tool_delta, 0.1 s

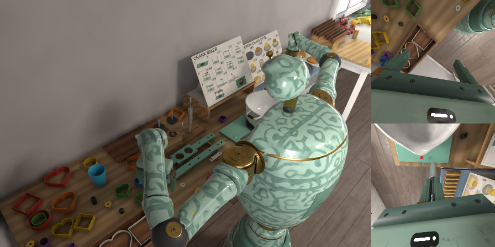R 587 873 1483, -2 100 0, -84 -2 53, 8. L -101 825 641, 0 100 -1, 95 0 -31, 110. Base. Camera 1943, 0 65 76, 100 0 0

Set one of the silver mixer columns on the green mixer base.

R491494517500499500493 L500500500 B500500500
